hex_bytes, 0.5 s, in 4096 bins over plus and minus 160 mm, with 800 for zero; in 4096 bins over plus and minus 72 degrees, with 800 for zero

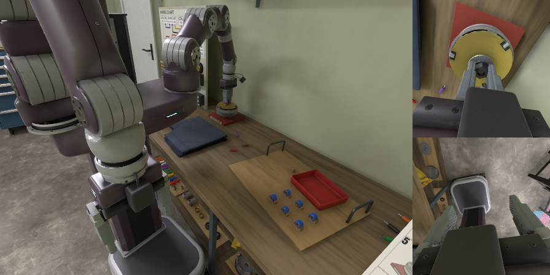R -117 319 237, 0 100 0, -72 0 -70, 94. L 127 433 1155, 0 100 0, 74 0 67, 21. Base. Camera 555, 0 51 86, 100 -1 0

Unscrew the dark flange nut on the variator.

8008008008008008000008027F58047FF80229CFFF800800800
